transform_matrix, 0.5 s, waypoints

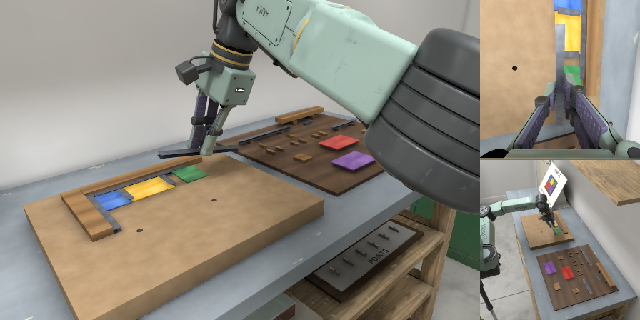R 667 287 106, 30 19 -93, 95 -2 30, 11. Base. Camera 174 593 313, 73 -57 -39, -62 -78 -3
matrix: -0.035 0.954 0.299 0.667 0.981 -0.024 0.191 0.287 0.189 0.300 -0.935 0.106; gripper: 0.011
base: 0.000 0.000 0.000

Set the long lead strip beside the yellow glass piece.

matrix: -0.043 0.960 0.276 0.639 0.972 -0.024 0.235 0.363 0.232 0.279 -0.932 0.096; gripper: 0.000
